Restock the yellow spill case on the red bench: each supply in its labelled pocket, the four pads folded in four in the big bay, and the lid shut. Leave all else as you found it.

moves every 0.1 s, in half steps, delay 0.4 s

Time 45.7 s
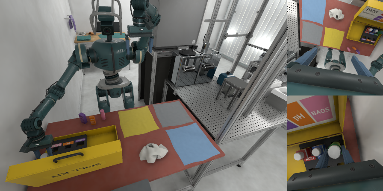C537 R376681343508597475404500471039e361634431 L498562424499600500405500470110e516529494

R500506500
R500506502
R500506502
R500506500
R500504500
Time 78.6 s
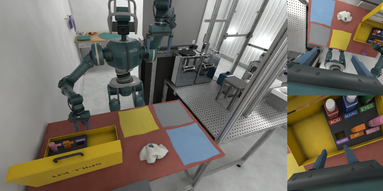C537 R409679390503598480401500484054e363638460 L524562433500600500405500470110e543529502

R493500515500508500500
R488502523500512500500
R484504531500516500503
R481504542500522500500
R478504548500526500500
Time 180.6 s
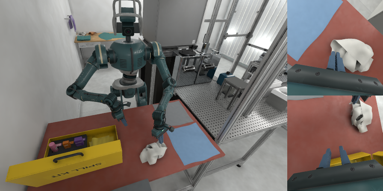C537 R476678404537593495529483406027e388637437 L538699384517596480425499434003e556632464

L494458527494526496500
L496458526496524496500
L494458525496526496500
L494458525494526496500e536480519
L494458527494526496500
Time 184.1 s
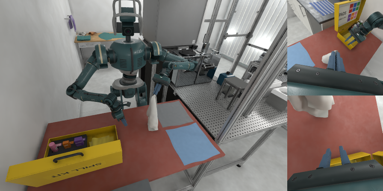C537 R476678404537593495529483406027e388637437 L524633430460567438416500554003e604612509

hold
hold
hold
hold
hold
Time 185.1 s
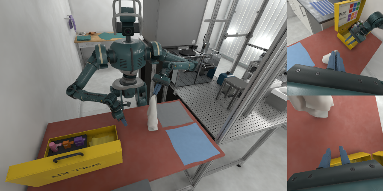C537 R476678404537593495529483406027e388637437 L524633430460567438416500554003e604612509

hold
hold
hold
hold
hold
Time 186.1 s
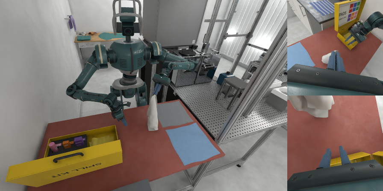C537 R476678404537593495529483406027e388637437 L524633430460567438416500554003e604612509

hold
hold
R500500500500500498500 L500496500498498500500
R502500502502500498500 L500492498498494500500
R502500502504498496500 L498488498500492500500
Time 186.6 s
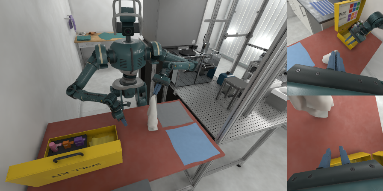C537 R476678404537593495529483406027e388637437 L524633430460567438416500554003e604612509

R504498502505498494500 L498484496500488500500
R504498502505498494500 L498478494498484500500
R506496502507498491500 L496474494498482500500
R508496503509498489500 L495470492498478502500
R508498503511498489500 L495472492500474502500
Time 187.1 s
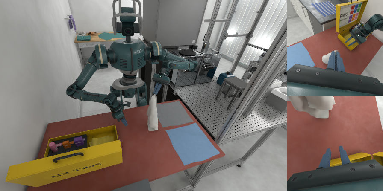C537 R477678404539592496529484406027e388637438 L524631430462567436414500551003e604612508

R508496503511496487500 L495476492500474500500
R508496503509496487500 L495482492498474500500
R508496503509498487500 L497488492498474500500
R508494503511498487503 L498492494500474500500
R508496503511496489500 L498494494500474500500
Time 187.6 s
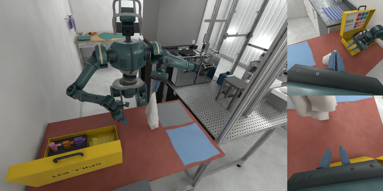C537 R478677405547588504530488405027e387638438 L523625428474566429406500534003e601611499

R508496503509496489500 L497496492500474500500e472490454
R508496503509498487500 L498494494500474500500
R508494503511498487500 L498494494500474500500
R508494503511496487500 L498494494500474500500
R510496501509496487500 L498496494500474500500e469478460
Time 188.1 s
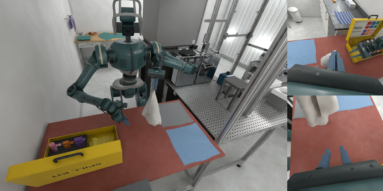C537 R481676406556582513532494405030e387639439 L522621426491565425401500511003e595611487

R510498503509498487500 L498494496500472500500e473464462
R512496505509498487500 L498494496500474498500e475456466
R514496505507498487500 L496494496500474498500e471454466
R516496503507498485500 L496494496500474500500e467456469
R516498505507498485500 L498496496500474500500e468460473
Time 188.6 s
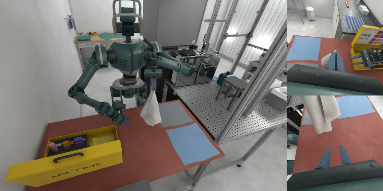C537 R483674406565573522534498406030e388641440 L522620424510565425401500487003e587607476

R518500505505498486500 L498496496500474500500e472460476
R518496505505498486500 L498494496500474500500e468452478
R518498505507498485500 L496494496500474500500e470442482
R516498505505498486500 L498494498500476500500e473442488
R514500505505498488500 L498494498500478502500e475450492
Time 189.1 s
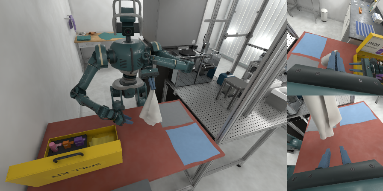C537 R487674408573563528535501407030e391644442 L521619423528565429407501464003e579596467

R512498503503500490500 L498496498500484502500e475464494
R510498501503500492500 L498496498500486500500e484470495
R506500502502498494500 L498498500500490500500
R504500504502498496500 L498498500500494500500e490482499
Le494486500
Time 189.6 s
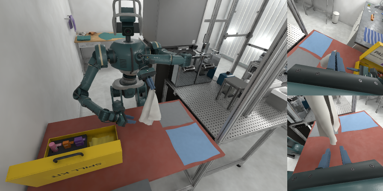C537 R491673409579552532537500407030e394648443 L521617423543564437417500444003e572583463

L500500500500498500500
R500500498
hold
hold
hold
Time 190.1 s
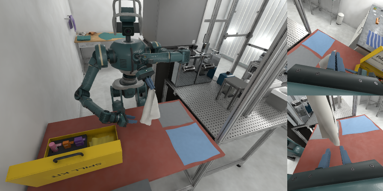C537 R493673409582547534538500408030e395649444 L520616422548564440422500437003e568577462

hold
hold
hold
hold
hold
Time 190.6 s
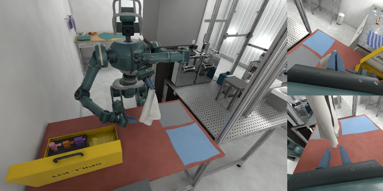C537 R493673409582547534538500407030e395649444 L520617422548564441423500437003e568577462

hold
hold
hold
hold
hold
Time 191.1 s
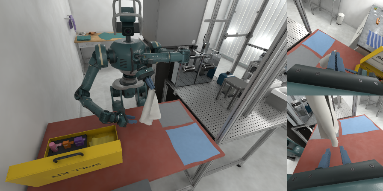C537 R493673409582547534538500407030e395649444 L520617422548564441423500437003e568577462

hold
hold
hold
hold
hold
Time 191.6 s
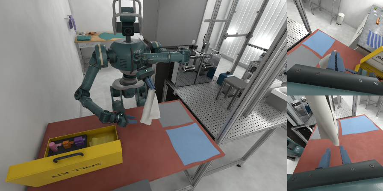C537 R493673409582547534538500407030e395649444 L520617422548564441423500437003e568577462

hold
hold
hold
hold
hold
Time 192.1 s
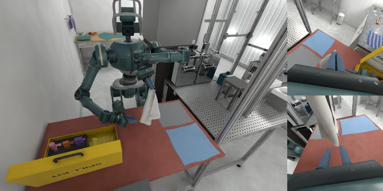C537 R493673409582547534538500407030e395649444 L520617422548564441423500437003e568577462

hold
hold
hold
hold
hold
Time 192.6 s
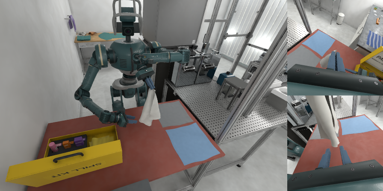C537 R493673409582547534538500407030e395649444 L520617422548564441423500437003e568577462

hold
hold
hold
hold
hold
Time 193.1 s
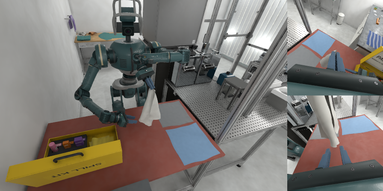C537 R493673409582547534538500407030e395649444 L520617422548564441423500437003e568577462

hold
hold
hold
hold
hold
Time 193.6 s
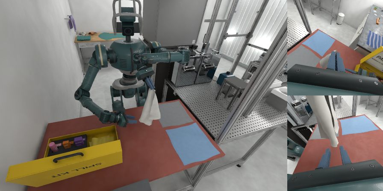C537 R493673409582547534538500407030e395649444 L520617422548564441423500437003e568577462

hold
hold
hold
hold
R498500502500504500500 L500500498e498492502
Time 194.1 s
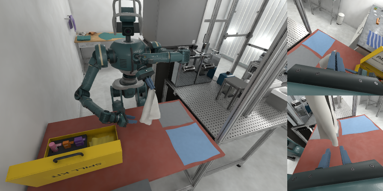C537 R493673409582547534538500407030e395649444 L520617422548564441423500437003e568577462

R496498504500506500500 Le498484504
R496498506500508500500 L500500498
R496498504500512500500 L500498496e500480506
R493498507500514500500 L502500494e498478506
R491498509500518500500 L502500494e498480506
R489498513500522502500 L501500492e498482506
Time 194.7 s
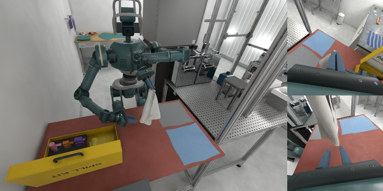C537 R493673410583547531535500406030e394649445 L520617422549564441423500437003e568575463

R487498513500524502500 L501500492e498484506
R487496513500528500500 L501498490e498482506
R485498513500528500500 L503500490e498484506
R485496515500528502500 L503498490e498482506
R485496513500528502500 L503500490e494484504
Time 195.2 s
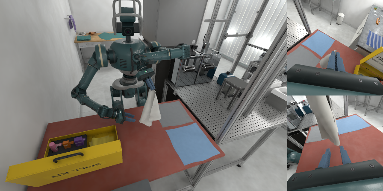C537 R490672412586548517520500402030e387649450 L521617420548564441423500437003e567571464

R485498515500530500500 L501500490e496484504
R483498515500530500500 L501500490e496484506
R485496515500528500500 L503500490e496484506
R487496513500528502500 L503500490e496484506
R497496510502528500500 L503500490
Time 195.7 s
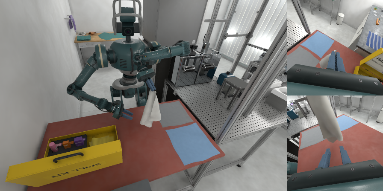C537 R486672415587549495494500400030e376648458 L521617418549564441423500437003e566566466

R507494509502528500500 L501498490
R514492505502528498500 L501500490
R520492502500530498500 L503500490
R524494502500530498500 L503500490
R524492502502530498500 L503500490
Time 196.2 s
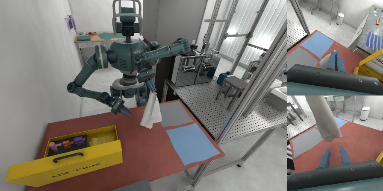C537 R484671419582550473468501405030e372650468 L522617415548564441423500437003e565563467

R524492502502530498500 L501500490
R522492502502528500500 L501500490
R522492504502528500500 L503500490
R522494504502530498500 L503500490
R522494502502530498500 L503500490
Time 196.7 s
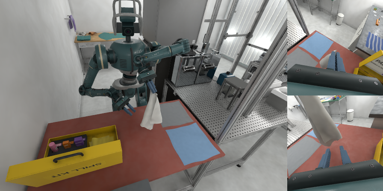C537 R489669420573549452444503417030e385663480 L523617412548564441423500437003e565563467

R520494502500528498500e567514541 L501500490
R514494503500516500500e524504498
R506498502500506500500e478494456 L500500498
Re458488433
R498502500e456484429
